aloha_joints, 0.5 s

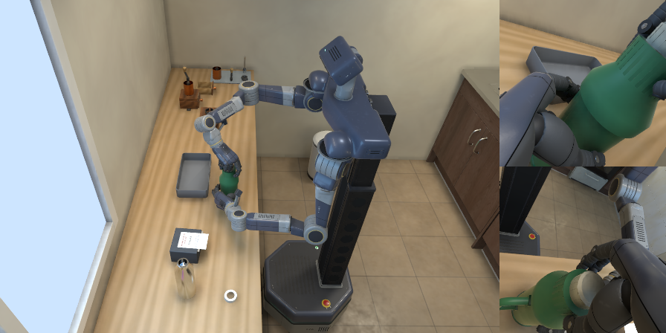R joints 12 83 -87 61 118 -94 -98, 454 0 220, 3 1 -100, -85 52 -2, 57, tips 13 10 124, 24 82 126, 7 82 126, -10 43 56, -22 42 51. L joints 54 15 -64 78 88 -60 -10, 455 6 108, -28 -90 -34, -95 30 0, 71, tips 15 -6 125, 24 -92 125, 6 -92 125, -10 -42 56, -22 -42 51. Torso joints 685. Base. Camera 416 1204 1346, -3 -74 -67, -100 1 3
[0.934, 0.263, -1.110, 1.359, 1.544, -1.055, -0.167, 0.74, 0.015, -0.006, 0.125, 0.024, -0.092, 0.125, 0.006, -0.092, 0.125, -0.010, -0.042, 0.056, -0.022, -0.042, 0.051, 0.206, 1.456, -1.510, 1.071, 2.058, -1.640, -1.714, 0.60, 0.013, 0.010, 0.124, 0.024, 0.082, 0.126, 0.007, 0.082, 0.126, -0.010, 0.043, 0.056, -0.022, 0.042, 0.051, 0.685, 0.000, 0.000, 0.000]

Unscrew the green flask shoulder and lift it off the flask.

[0.938, 0.266, -1.111, 1.377, 1.536, -1.059, -0.146, 0.59, 0.018, -0.050, 0.115, 0.022, -0.069, 0.125, 0.005, -0.071, 0.122, -0.010, -0.041, 0.057, -0.021, -0.041, 0.051, 0.466, 1.583, -1.651, 1.550, 1.841, -1.030, -0.574, 0.74, 0.014, 0.004, 0.124, 0.024, 0.090, 0.126, 0.007, 0.089, 0.126, -0.010, 0.040, 0.064, -0.022, 0.039, 0.058, 0.679, 0.000, 0.000, 0.000]
